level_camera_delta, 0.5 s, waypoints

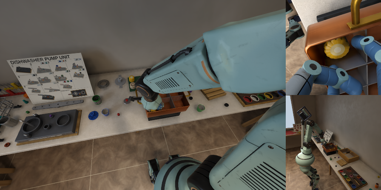R 50 523 285, 12 98 16, 55 -20 81, 49, tips 0 28 103, 33 18 152, -27 16 151. Base. Head -10 55. Camera 674, 0 82 57, 100 0 0

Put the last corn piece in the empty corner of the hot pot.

R500468499500500500501t500500500i500500500m499500500 B500500500 E501500
